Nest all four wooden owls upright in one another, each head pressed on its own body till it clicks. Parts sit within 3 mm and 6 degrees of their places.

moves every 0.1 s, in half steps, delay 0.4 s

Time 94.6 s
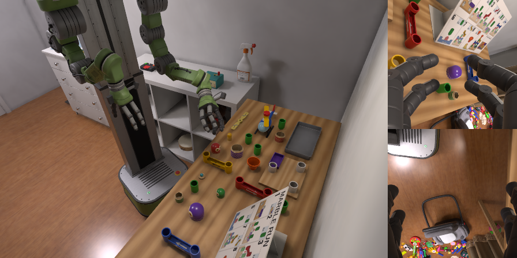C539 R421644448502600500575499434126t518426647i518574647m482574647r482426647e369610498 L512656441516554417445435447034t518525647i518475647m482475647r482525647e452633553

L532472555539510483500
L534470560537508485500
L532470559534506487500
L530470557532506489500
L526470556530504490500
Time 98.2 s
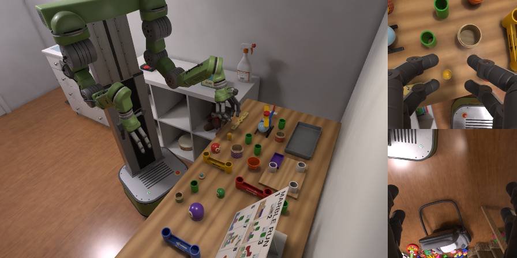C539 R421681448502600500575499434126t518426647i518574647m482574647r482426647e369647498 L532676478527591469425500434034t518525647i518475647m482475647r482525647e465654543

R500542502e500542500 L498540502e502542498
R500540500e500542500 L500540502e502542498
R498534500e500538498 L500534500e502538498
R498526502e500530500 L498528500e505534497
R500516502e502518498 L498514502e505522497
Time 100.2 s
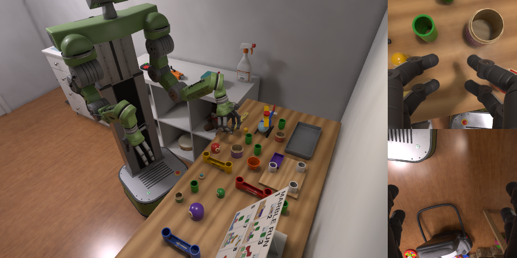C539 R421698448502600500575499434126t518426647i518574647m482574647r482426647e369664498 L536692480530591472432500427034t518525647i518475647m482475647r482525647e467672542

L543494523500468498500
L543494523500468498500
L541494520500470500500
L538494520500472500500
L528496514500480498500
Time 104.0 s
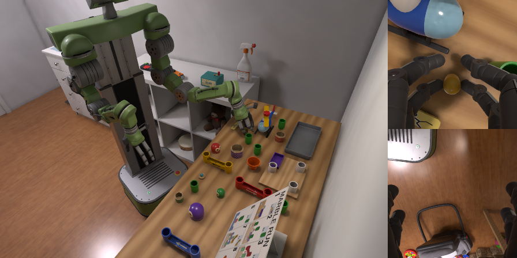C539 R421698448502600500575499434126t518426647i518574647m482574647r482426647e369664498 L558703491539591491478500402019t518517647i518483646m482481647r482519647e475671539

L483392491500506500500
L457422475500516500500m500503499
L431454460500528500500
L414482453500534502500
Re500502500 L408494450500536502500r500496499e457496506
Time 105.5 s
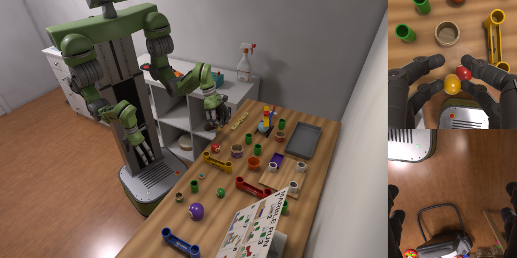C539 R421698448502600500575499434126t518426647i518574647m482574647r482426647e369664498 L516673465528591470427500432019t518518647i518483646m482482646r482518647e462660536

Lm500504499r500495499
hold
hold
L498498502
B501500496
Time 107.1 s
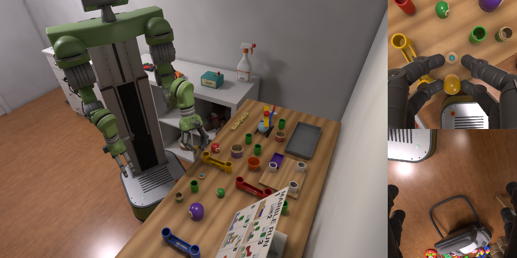C539 R397698432502600500554499416126t518426647i518574647m482574647r482426647e361664494 L484674420514592462407500464019t518518647i518483646m482482647r482518647e460661505

Lm500506498
hold
hold
Lr500494498
hold
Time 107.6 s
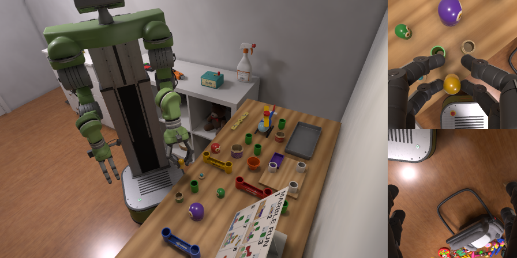C539 R390698429502600500547499412126t518426647i518574647m482574647r482426647e358664494 L476674411512592461404500471019t518518647i518483646m482482647r482518647e458661497

hold
hold
hold
hold
L496500485
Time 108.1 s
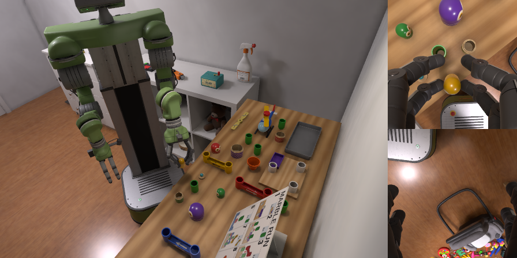C539 R391698429502600500548499412126t518426647i518574647m482574647r482426647e358664494 L476674411511592461404499471019t518518647i518483646m482482647r482518647e458661497

L491500466
L485502449
L482506441
L484512441r500494497
L486516445
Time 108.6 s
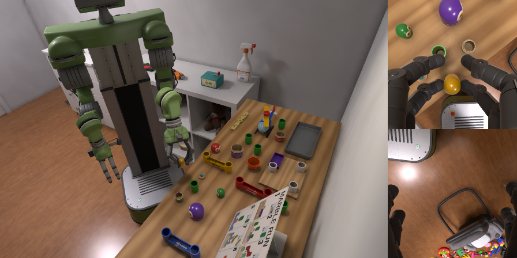C539 R391698429502600500548499412126t518426647i518574647m482574647r482426647e358664494 L476674408511592461404500471019t518518647i518483646m482482647r482518647e458661494

L490520458m500506498
L492524473r500494498
L494528485
L497530492
L499532496
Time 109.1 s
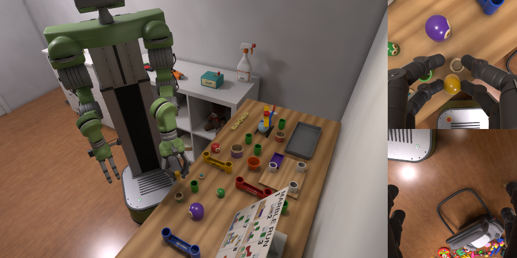C539 R391698429502600500548499412126t518426647i518574647m482574647r482426647e358664494 L472677394511592462404500471019t518518647i518483646m482482647r482518646e457659484

L498534500r500494499
L500534502
L500532502
L500530502
L500530502r500493498
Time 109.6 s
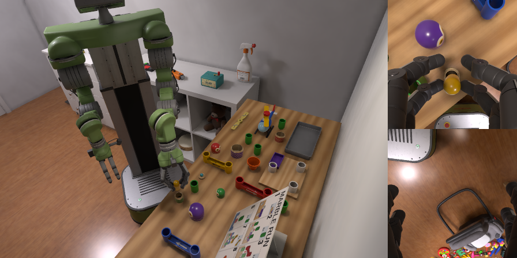C539 R391698429502600500548499412126t518426647i518574647m482574647r482426647e358664494 L471685391511592462404500471019t518518647i518483646m482482647r482518646e457662484

L500526502
L500520502
L500520502e499514504
L500524502e499518504
L500526502
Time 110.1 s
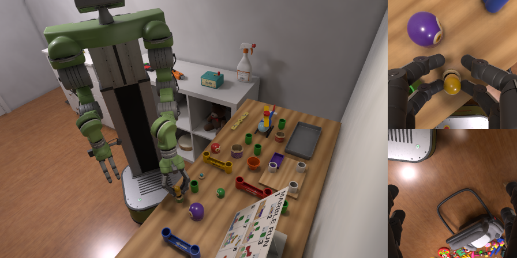C539 R391698429502600500548499412126t518426647i518574647m482574647r482426647e358664494 L471694391511592461404499471019t518518647i518483646m482482647r482518647e457666486

L500524502
L500516502m500506497
hold
L500500502m500506498
hold
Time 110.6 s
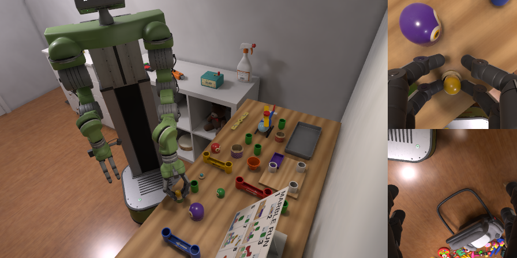C539 R391698429502600500548499412126t518426647i518574647m482574647r482426647e358665494 L471700391511591461404499471019t518518647i518483646m482482647r482518647e457669487

Lt500503500i500496500m500503499r500496498
Lt500506500i500494500m500499499r500500498
Lm500498499r500501498
Lm500498499r500502499
Lm500498500r500502500
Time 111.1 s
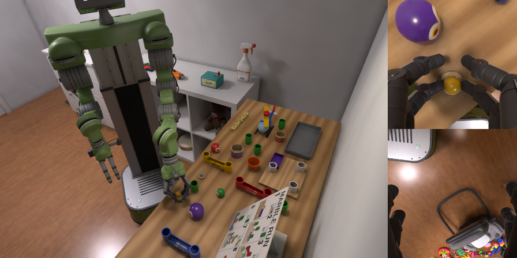C539 R391698429502600500548499412126t518426647i518574647m482574647r482426647e358665494 L471702391511591461404500471019t518518647i518483646m482482646r482518647e457670487

Lm500497501r500503501
Lr500503501
Lm500498501r500503501
hold
hold
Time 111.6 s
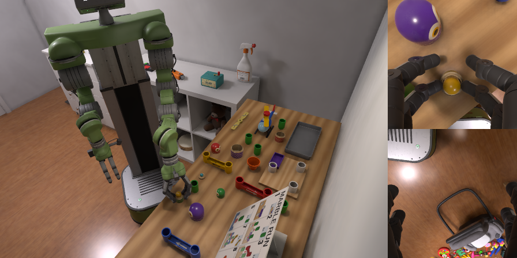C539 R391698429502600500548499412126t518426647i518574647m482574647r482426647e358665494 L471702391511591461404499471031t518523647i518477646m482479645r482520645e457670487

hold
L502498502
hold
hold
L500498502
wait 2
L502482502
L508466503502500500500
L531456507508498501500
L557458510516498504500t500501500i500498500m500498500r500502500
L583472512523498507500
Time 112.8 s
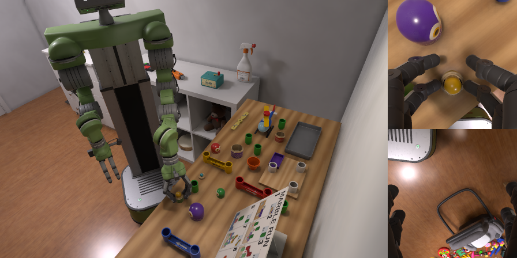C539 R391698429502600500548499412126t518426647i518574647m482574647r482426647e358665494 L471701391511592461404500471031t518523647i518477646m482477646r482523646e457669487

L597490514527496510500
L605500515527496510500
L603500517527496508500
L597500516525496508500
L587500515523496507500
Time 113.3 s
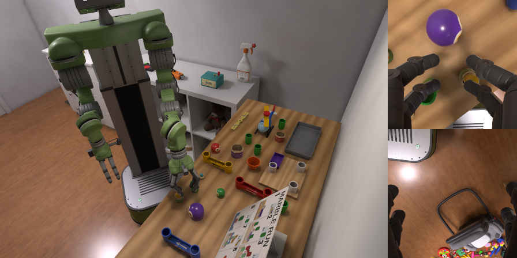C539 R391698429502600500548499412126t518426647i518574647m482574647r482426647e358665494 L485693393508596473405500469033t518524647i518476646m482476646r482524646e465659479

L567498512518498505500
L545498509512500502500
L521498505506500501500
hold
hold
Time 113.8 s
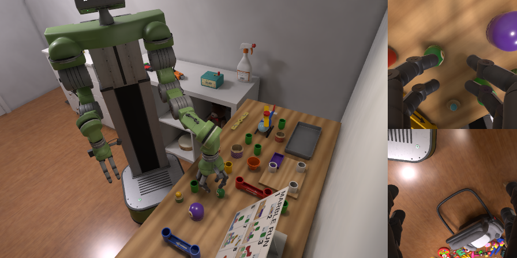C539 R391698429502600499548499412126t518426647i518574647m482574647r482426647e358665494 L510694397501600496406499466033t518524647i518475646m482475646r482525646e479645468

hold
hold
hold
hold
L498500502
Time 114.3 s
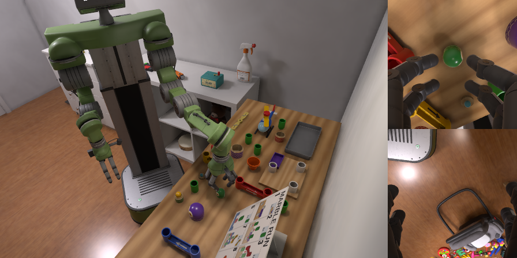C539 R391698429502600500548499412126t518426647i518574647m482574647r482426647e358665494 L514694398500600500406500466033t518524647i518475646m482475646r482525646e481644466

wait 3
L498510502
L498524502
L498536502
L500540502
L500540502
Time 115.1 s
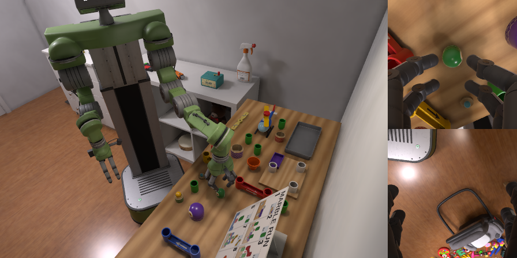C539 R391698429502600500548499412126t518426647i518574647m482574647r482426647e358665494 L514694398500600500406500466033t518524647i518475646m482475646r482525646e481644467

L500538502
L500532502
L500526502
L498514502
L498504502
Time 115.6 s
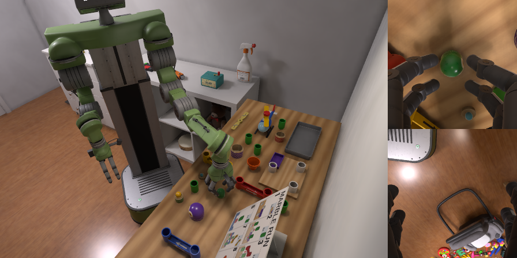C539 R391698429502600500548499412126t518426647i518574647m482574647r482426647e358665494 L514704398500600500406500466033t518524647i518475646m482475646r482525646e480649467

hold
Lt500497500i500502500m500502500r500498500
Lt500495500i500504500m500505500r500496500
Lt500495500i500504500
Lt500495500i500504500m500505500r500496500
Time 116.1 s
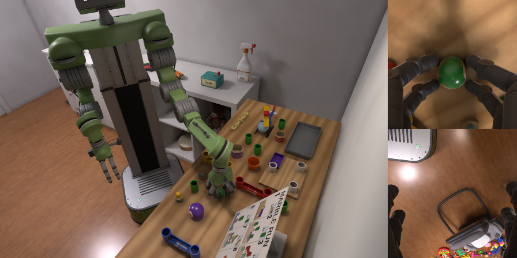C539 R391698429502600500548499412126t518426647i518574647m482574647r482426647e358665494 L513709398500600500406500466033t518524647i518475646m482475646r482525646e480651467

Li500504500m500505500r500496500
Li500504500r500496500
Lt500497499i500503499m500503499r500497499
Lt500492497i500510497m500510496r500491497
Lt500488495i500515494m500516493r500485494
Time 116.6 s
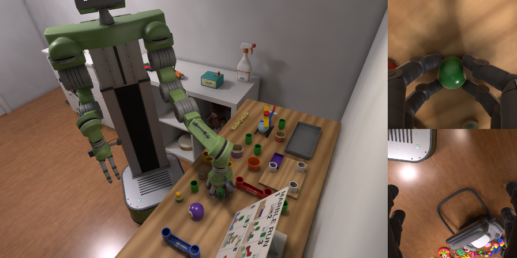C539 R391698429502600500548499412126t518426647i518574647m482574647r482426647e358665494 L513709398500600500406500466021t518517647i518480646m482481646r482520646e480651467

Lm500515494
Lt500492497i500510496m500511496r500490496
Lt499493498i500508497m500509497r500492497
Lt499494498i500507498m500508498r500493498
L500496502t499495498i500506498m500507498r500494498
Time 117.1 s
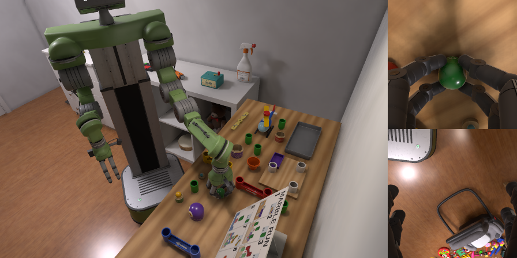C539 R391698429502600500548499412126t518426647i518574647m482574647r482426647e358665494 L513709398500600500406500466012t519514645i518486645m482486645r482514645e480651467

L500484502i500505498m500506498r500495498
L500466502t500497499i500504499m500505498r500497499
L498444502i500503499m500504499r500498499
L492428503500498500500
L469426504t499497499i500503499m500503499
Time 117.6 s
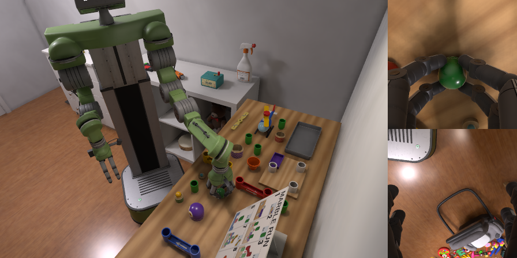C539 R391698429502600500548499412126t518426647i518574647m482574647r482426647e358665494 L514708398500600500406500466013t519514646i518485645m482485646r482515645e480651467

L442438508
L420466510500498500500t499498499r500498500
Re500498498 L405488512e453510519
L399500511502498500500e450504521
L399502511t500496499m500504499r500497499
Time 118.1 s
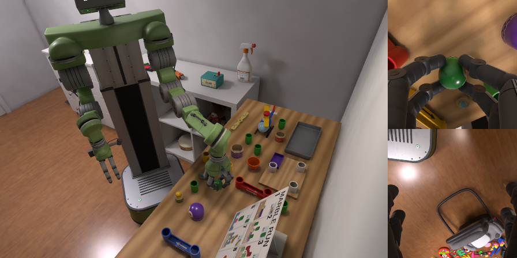C539 R391698429502600500548499412126t518426647i518574647m482574647r482426647e358665494 L508692398500600499406500465014t519515646i518485646m482485646r482516645e477643468

L405504510502498502500
L418504510i500504499r500496499
L438500507500498502500r500497499
L459500506500498500500t499498499i500503499m500503499r500498499
L479500505i500502499m500502499r500499499
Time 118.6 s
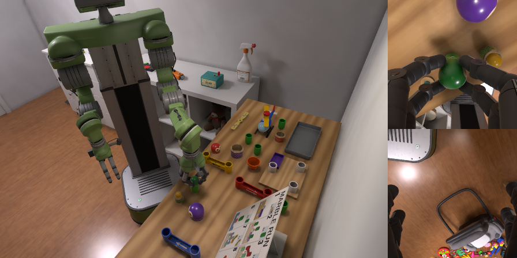C539 R391698429502600500548499412126t518426647i518574647m482574647r482426647e358664494 L483691401501600500407500463014t519515646i518485646m482485646r482516645e465644475

Lt499499500i500501500m500501500r501500500
hold
Lt500497499i500503499m500504499r500497499
hold
Lt500498499i500502499m500502499r500499500
